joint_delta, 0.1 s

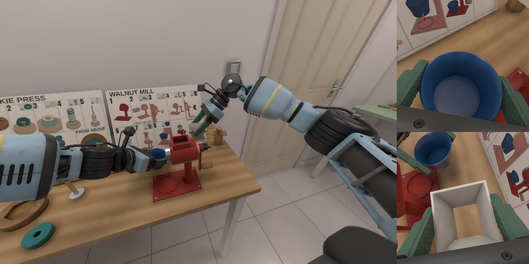R joints 118 39 -78 71 -60 75 -49, 630 -169 154, 7 67 -74, 99 -16 -5, 65. L joints 141 22 -130 100 37 -10 -101, 609 -7 73, 50 -65 -57, -80 -61 -1, 84. Torso joints 391. Base. Camera 204 -30 433, 78 -28 -55, -34 -94 0

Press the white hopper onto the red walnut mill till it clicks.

R548497511471553584459490 L503547512575472482488496 B500500500
